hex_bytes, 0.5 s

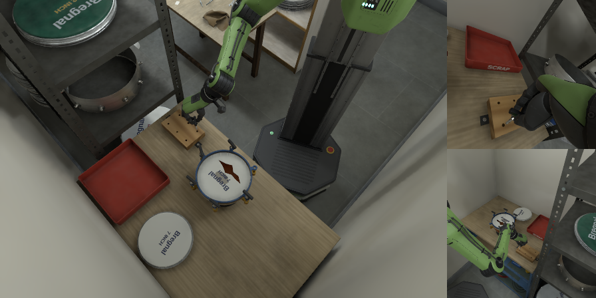R -108 1002 638, 0 100 0, -100 0 -3, 6, tips 15 36 124, 24 55 126, 6 57 125, -10 42 56. Base. Camera 1116, 0 89 46, 100 0 0

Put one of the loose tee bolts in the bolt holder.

7F07F887C82786B8E3FFF800800800800800800800800800800800800800800800
